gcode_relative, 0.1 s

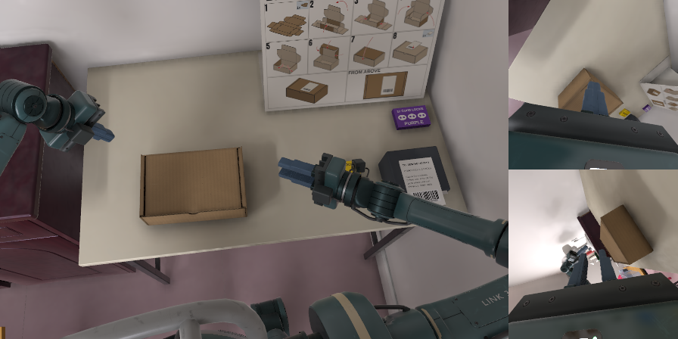R 414 -247 924, 65 73 -21, -33 2 -94, 22. L 589 91 950, 7 -37 -93, 34 -87 37, 0. Base. Camera 116 -96 1709, 37 -10 -92, -30 -95 -1

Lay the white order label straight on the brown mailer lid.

T2 G91 G1 X0.0 Y0.0 Z0.0 A0.0 B0.0 C0.0 S0.5
M100 (base) -5.9 2.8 -0.9
